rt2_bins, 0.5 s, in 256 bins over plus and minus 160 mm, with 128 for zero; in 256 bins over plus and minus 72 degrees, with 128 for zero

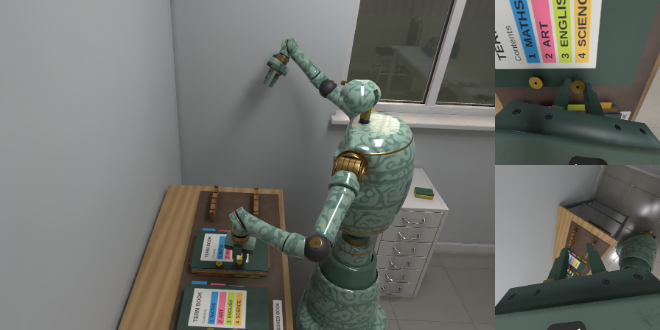R 593 -313 502, 31 48 -82, -45 -69 -57, 34. L 376 487 75, 1 0 -100, -99 -14 -1, 25. Base. Camera -64 1501 1193, 33 -79 -52, -91 -40 3

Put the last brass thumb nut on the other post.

0 128 128 128 128 128 128 177 128 128 123 128 128 128 224 128 128 128
